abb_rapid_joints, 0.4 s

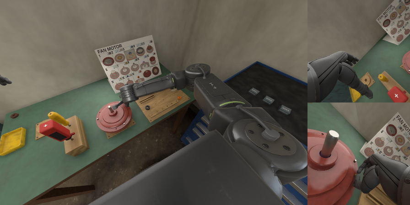R joints 75 32 -95 107 36 -71 80, 523 -50 59, 0 0 -100, 99 12 0, 0, tips 15 29 90, 16 46 92, 5 36 57, -8 34 51, -18 34 46. L joints 147 61 -129 114 91 -67 50, 502 270 348, 0 0 -100, -100 0 0, 81, tips 13 10 103, 18 -89 104, 3 -90 105, -11 -90 102, -24 -88 86. Torso joints 713. Base. Camera 120 -33 567, 53 -27 -80, -46 -89 0
T_ROB_R: MoveAbsJ [74.7,31.9,-95.4,107.2,36.5,-71.4,79.6], vmax, fine, tool0;
T_ROB_R: g_MoveTo 0.0;
T_ROB_R: Set_thumb [14.6,29.2,90.5];
T_ROB_R: Set_index [15.5,46.4,91.9];
T_ROB_R: Set_middle [5.4,36.4,56.6];
T_ROB_R: Set_ring [-8.3,34.3,50.5];
T_ROB_R: Set_little [-18.1,33.9,45.6];
T_ROB_L: MoveAbsJ [147.0,60.9,-128.5,113.8,90.6,-67.2,49.5], vmax, fine, tool0;
T_ROB_L: g_MoveTo 80.6;
T_ROB_L: Set_thumb [12.7,10.3,103.3];
T_ROB_L: Set_index [17.7,-89.1,104.2];
T_ROB_L: Set_middle [3.3,-89.6,105.2];
T_ROB_L: Set_ring [-10.5,-90.1,102.1];
T_ROB_L: Set_little [-23.7,-87.9,85.7];
Set_torso [713.3];
Set_base [0.0,0.0,0.0];

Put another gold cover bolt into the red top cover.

T_ROB_R: g_MoveTo 8.4;
T_ROB_R: Set_thumb [14.6,24.6,90.5];
T_ROB_R: Set_index [14.6,54.8,91.8];
T_ROB_R: Set_middle [5.4,36.4,61.2];
T_ROB_R: Set_ring [-8.3,33.8,52.5];
T_ROB_R: Set_little [-18.1,33.9,47.1];
Set_base [-0.1,-0.2,0.0];
